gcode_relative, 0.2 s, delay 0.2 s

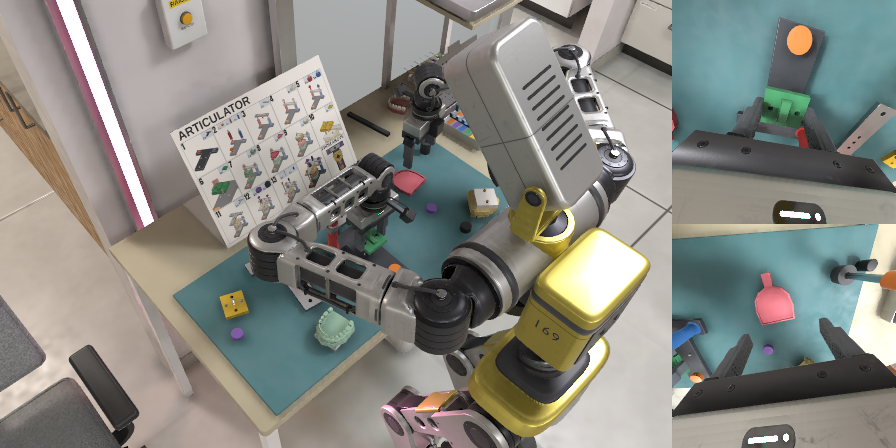R 462 -214 115, 0 0 -100, 17 -99 0, 94. L 373 36 72, 0 0 -100, 0 100 0, 55. Base. Camera -203 657 1138, 48 -43 -77, -67 -74 -1

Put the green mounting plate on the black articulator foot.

T2 G91 G1 X-0.1 Y0.0 Z-11.9 A-0.3 B-0.3 C-0.5 S44.9
